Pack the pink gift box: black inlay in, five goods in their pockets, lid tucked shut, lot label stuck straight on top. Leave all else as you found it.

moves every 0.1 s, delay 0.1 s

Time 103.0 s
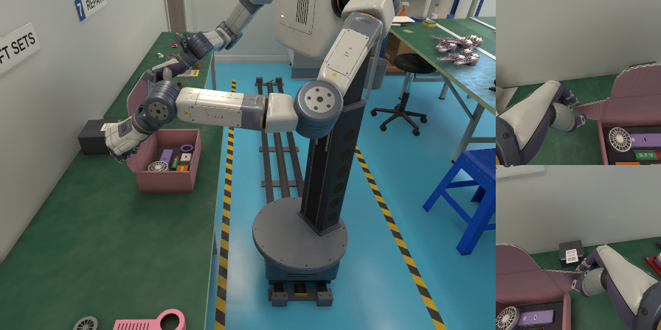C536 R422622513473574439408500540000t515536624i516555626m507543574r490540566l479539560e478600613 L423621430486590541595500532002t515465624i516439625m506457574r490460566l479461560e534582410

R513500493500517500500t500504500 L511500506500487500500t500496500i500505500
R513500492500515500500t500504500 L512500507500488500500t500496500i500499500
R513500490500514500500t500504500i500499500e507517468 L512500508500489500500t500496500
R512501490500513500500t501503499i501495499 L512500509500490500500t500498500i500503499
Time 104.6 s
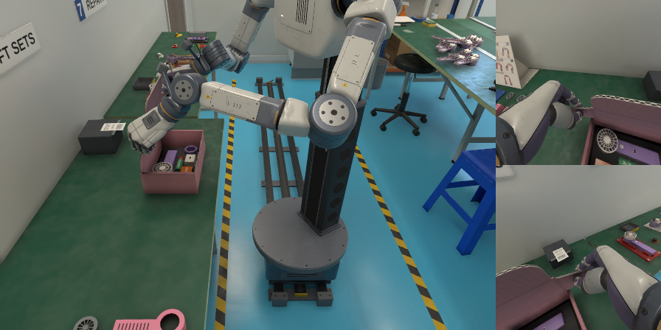C536 R431622508453574452429500570000t512542623i518556626m507544567r491540560l479540554e486616588 L430621436475590536581500558000t512456623i518444626m506456568r491460560l479460554e543588410

R498502511500493500500t501489500i499511499m500500502r500500502l500500502 L499502481500506500500t501513501i499489500m500500502r500500502l500500502
R496500511500489500500t503482501i498516499m500500503r500500503 L498500482500509500500t502517501i498486499m500500503r500500503e501487490
R494500509500486500500t502486501i497515499m500500504r499501503l500499503 L496500485500511500500t502514501i497486499m500500504r499499503l500500503
R492500507500484500500t502492501i497509500m500500504r499501503e489478534 L494499491500512500500t502508501i497490499r499500502
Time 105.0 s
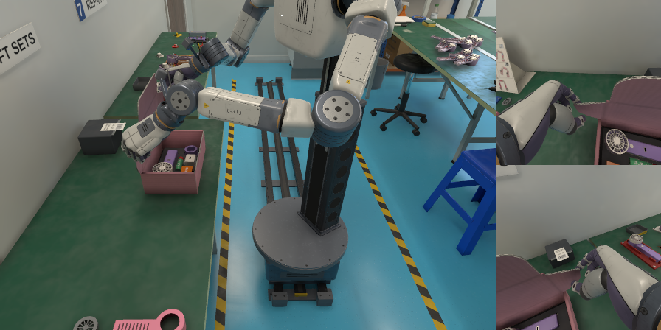C536 R430622511457574448423500564007t513533623i517566625m507544570r491540562l479540556e486613597 L430622430477590538586500552007t513467623i518433625m506456570r491460562l479461556e544586407

R492500504500484500500i499499501r500500502l500500502e487477531 L493500497500512500500t501504501i497496500m500500502r500500502
R492499503500484500500i500496501r500500502l500500502 L492499499500512500500i499504501r500500502l500500501
R494499501500488500500 L493499499500509500500i500506501m500500501r500500502l500500501
Rr500500501
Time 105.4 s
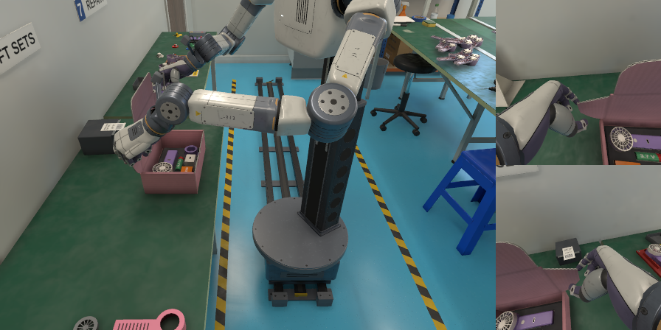C536 R427622513471574440410500543018t515525624i515571626m507544574r490540565l478539559e481604610 L427622427485590541594500535019t514475624i514426625m506456573r490460565l478461559e541582406

Ri500499500 Lt501500500
R500499500
hold
hold
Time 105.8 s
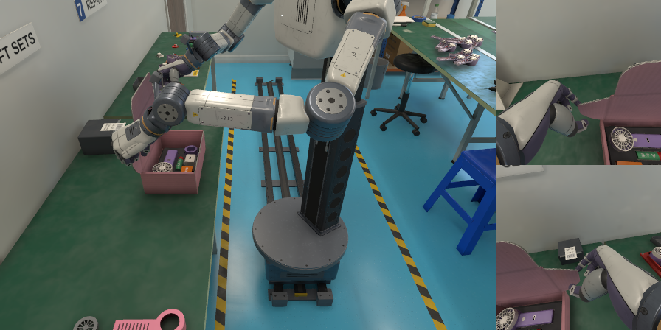C536 R426622513473574439408500540017t515525624i515570626m507544574r490540566l478539560e480602612 L427621427486590542594500533018t515476624i515430626m506456574r490460566l478461559e539581406

hold
L500501501
hold
hold
hold
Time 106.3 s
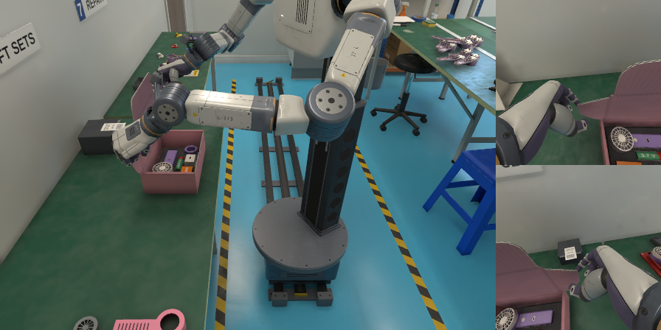C536 R426622513473574439408500540017t515525624i515570626m507544574r490540566l478539560e480602612 L427622427486590542594500533018t515476624i515430626m506456574r490460566l478461559e539581407

R500500500500501500500t500505500i500494500 L499500501t500495500i501506500
R500500500500502500500 L498500501500499500500
R500500500500503500500i500494500 L498500501500498500500i500506500
R499500499500504500500t500504500i500493500 L498500501500497500500t500496500i500506500
R499500499500504500500t500504500i500494500 L498500501500497500500t500496500i500506500
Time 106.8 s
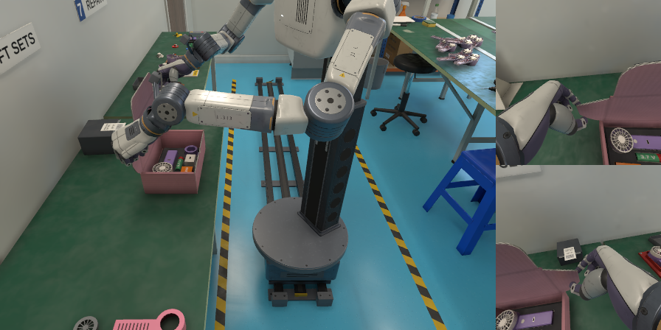C536 R426622513471574439409500543010t515529624i515564626m507544574r490540566l478539560e481603611 L426622428485590541594500534010t515471624i516435626m506456574r490460566l478461559e539581407

R498500499500504500500t500504500i501493500 L498500501500497500500t500496500i501507500
R498500499500504500500t500504500i501493500 L498500501500497500500t500496500i501507500
R498500499500503500500t500504500i501493500 L498500501500497500500t500496500i501507500
R499500500500503500500t500504500i501494499 L499500500500497500500t500496500i500501499
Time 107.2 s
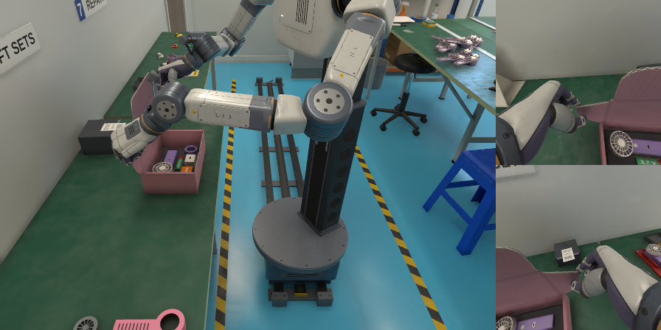C536 R425622513468574441412500548002t515533624i516557626m507544574r490540566l478539560e481605608 L425622428483590541592500538003t515467624i516442626m506456574r490460566l478461559e539582407

R500500500500504500500t500505500 L500500500500497500500t500495500
R500500499500503500500t500503500 L500500500500497500500t500495500
R500500499500503500500t501514495i502485494m499500499r500500499l501500499 Lt500495500
R500500500t504526487i506471485m500500497r500500497l501500497 L500500500500498500500
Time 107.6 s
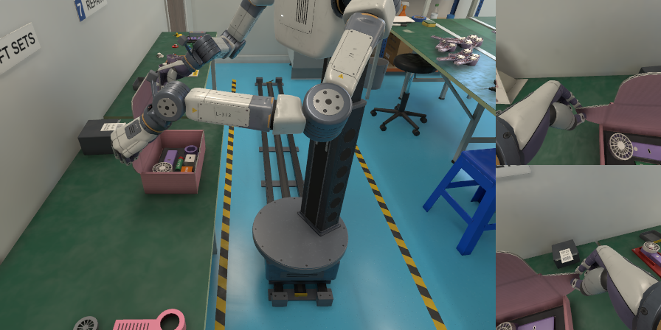C536 R425622513465574443414500552000t515537625i517553626m507544574r490540566l478539560e482607606 L425622428482590540591500542000t516462625i516444625m506456574r490460566l478461559e539582408

R501500500500503500500t506536480i509462476 L500500500500498500500t501487495i502514495m500500499r500500499l501500499
R502500499500504500500m500500497r500500497 L503500501500497500500t503474487i505527487m500500497r500500497l501500498
R505499497500505500500i508464477m500500497r500500497l501501497 L505500502500496500500t505465479i508536478
R507500496500504500500m500500497 L506499503499495500500i507534479m500500497r500500497l501500497
